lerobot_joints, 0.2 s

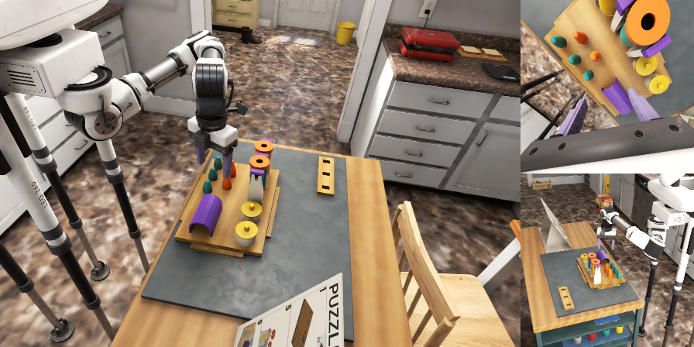R joints -62 103 67 131 65 98 41, 564 -41 167, 0 0 -100, 91 -42 0, 73. Torso joints 652. Base. Camera 748 -619 672, -9 75 -66, 98 17 7
{"j1.pos": -61.6, "j2.pos": 102.7, "j3.pos": 67.0, "j4.pos": 131.2, "j5.pos": 65.2, "j6.pos": 98.0, "j7.pos": 40.6, "grip.pos": 67, "t1.pos": 652.1, "forward.pos": 0.0, "left.pos": 0.0, "turn_left.pos": 0.0}

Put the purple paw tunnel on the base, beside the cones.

{"j1.pos": -67.6, "j2.pos": 104.2, "j3.pos": 63.7, "j4.pos": 128.3, "j5.pos": 61.9, "j6.pos": 100.6, "j7.pos": 60.3, "grip.pos": 67, "t1.pos": 653.0, "forward.pos": 0.0, "left.pos": 0.0, "turn_left.pos": 0.0}
